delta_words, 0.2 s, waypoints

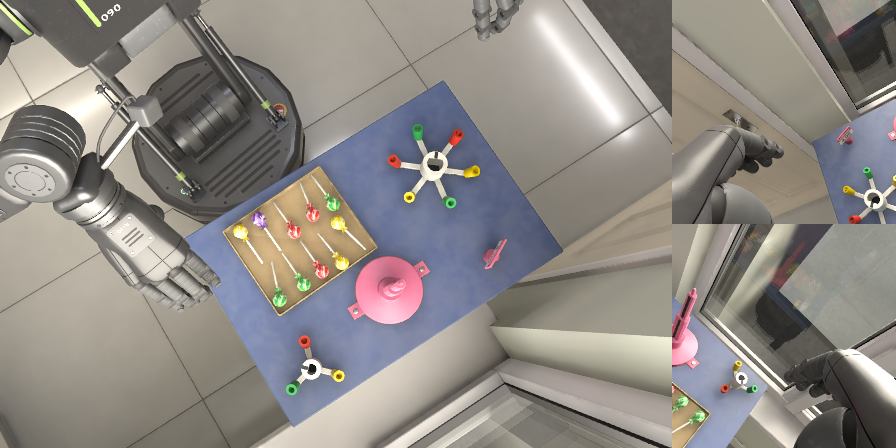R -202 709 84, 0 100 0, 67 0 -74, 96, tips 15 -12 123, 21 106 124, 4 106 125, -13 107 122, -28 104 102. L 137 628 381, 0 100 0, -67 0 75, 96, tips 15 12 123, 21 -106 124, 4 -106 125, -13 -107 122, -28 -104 102. Camera 1899, -1 99 16, 100 1 0

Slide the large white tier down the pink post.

R right 2 down 45 near 3 L right 2 down 45 near 3
